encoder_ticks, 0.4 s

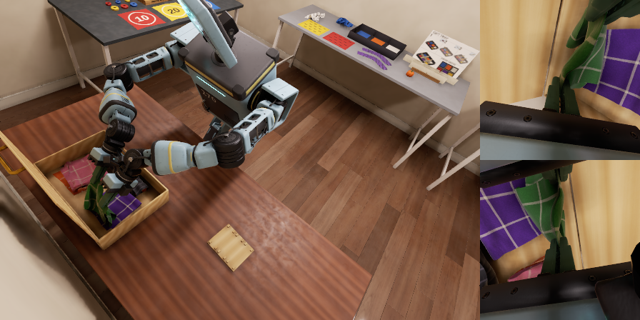R joints 105 17 -84 80 39 -67 -22, 698 -44 141, 70 8 -71, 71 1 70, 3. L joints 124 12 -115 72 59 -46 -11, 728 55 135, 70 -9 -71, -71 0 -70, 4. Torso joints 404. Base. Camera 868 588 1005, -57 -29 -76, -63 75 19
3245,2239,1093,2957,2496,1283,1795,3,3457,2189,734,2866,2714,1521,1926,4,404,0,0,2048

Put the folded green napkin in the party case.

3237,2248,1089,2984,2479,1276,1813,4,3458,2209,731,2919,2673,1507,1973,6,404,0,0,2048
